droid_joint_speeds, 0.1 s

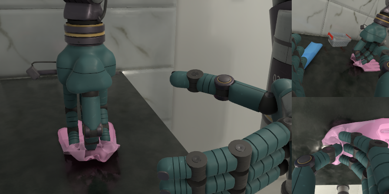R joints -9 63 7 86 139 -42 -43, 726 26 60, 1 -1 -100, -1 -100 1, 0, tips 0 -8 227, 37 7 230, 0 19 234, -37 7 230. L joints 46 53 -5 133 -70 -84 85, 606 279 205, 90 -42 -7, -38 -87 32, 202, tips 0 120 232, 37 -117 234, 0 -117 234, -37 -117 234. Torso joints 238. Camera 787 678 412, -27 -90 -35, -96 29 1

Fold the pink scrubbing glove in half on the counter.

[0.31, -0.38, 0.09, 0.33, 0.10, 0.20, -0.30, 1.00, 0.000, 0.014, -0.004, 0.000, 0.000, 0.000, 0.000, 0.000, 0.000, 0.000, 0.000, 0.000, 0.00, 0.00, 0.00, 0.00, 0.00, 0.00, 0.00, 0.00, 0.000, 0.000, 0.000, 0.000, 0.000, 0.000, 0.000, 0.000, 0.000, 0.000, 0.000, 0.000, 0.000]
